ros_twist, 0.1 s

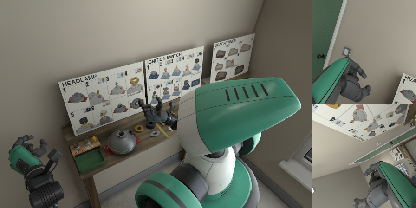R 393 -98 343, -1 34 94, 76 61 -22, 44, tips 15 7 124, 15 87 125, 6 44 74, -10 40 66, -22 39 60. L 487 339 371, 71 -61 -36, -70 -58 -41, 10, tips 16 -29 123, 16 -64 124, 6 -44 74, -10 -40 65, -21 -39 59. Base. Camera -73 428 901, 49 -60 -63, -75 -66 5

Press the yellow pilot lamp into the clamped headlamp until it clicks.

right_twist: {linear: {x: 0.100, y: -0.012, z: -0.006}, angular: {x: 0.53, y: 0.98, z: 0.60}}
right_gripper: {position: 0.044}
right_thumb: {thumb_x: 0.000, thumb_y: 0.000, thumb_z: 0.000}
right_index: {index_x: 0.000, index_y: 0.000, index_z: 0.000}
right_middle: {middle_x: 0.000, middle_y: 0.000, middle_z: 0.000}
right_ring: {ring_x: 0.000, ring_y: 0.000, ring_z: 0.000}
right_little: {little_x: 0.000, little_y: 0.000, little_z: 0.000}
left_twist: {linear: {x: 0.051, y: -0.108, z: -0.127}, angular: {x: 0.01, y: 0.07, z: 0.01}}
left_gripper: {position: 0.014}
left_thumb: {thumb_x: -0.008, thumb_y: 0.048, thumb_z: 0.010}
left_index: {index_x: -0.014, index_y: -0.056, index_z: 0.014}
left_middle: {middle_x: 0.001, middle_y: 0.001, middle_z: 0.010}
left_ring: {ring_x: 0.000, ring_y: 0.000, ring_z: 0.000}
left_little: {little_x: 0.000, little_y: 0.000, little_z: 0.000}
cmd_vel: {linear: {x: 0.000, y: 0.000}, angular: {z: 0.00}}
